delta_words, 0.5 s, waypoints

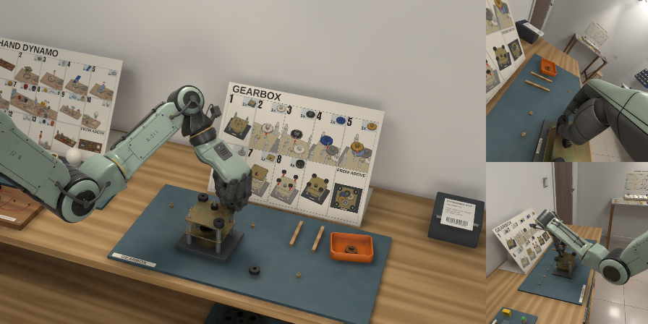R 14 965 1368, 1 100 -1, 80 -2 -60, 8, tips 18 38 149, 21 77 150, 8 54 75, -14 51 67. Camera 1944, 2 53 85, 100 -4 0

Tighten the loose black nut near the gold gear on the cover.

R right 1 away 3 cw 14 close 8t507513496i502486496m500500501r500500500
